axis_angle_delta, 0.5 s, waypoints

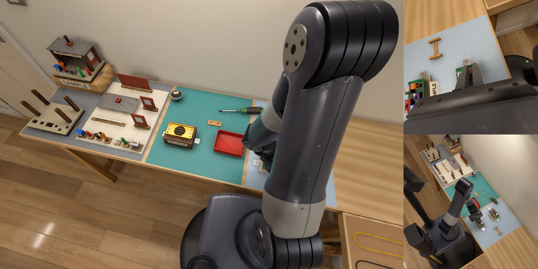R 314 -71 58, 2 -67 -74, -100 -1 -2, 11. Base. Head 14 60. Camera 6 170 706, 49 12 -86, 24 -97 0

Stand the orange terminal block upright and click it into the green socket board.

position: 0.0 0.0 -0.5; gripper: 0.0
base: 0.0 0.0 0.0
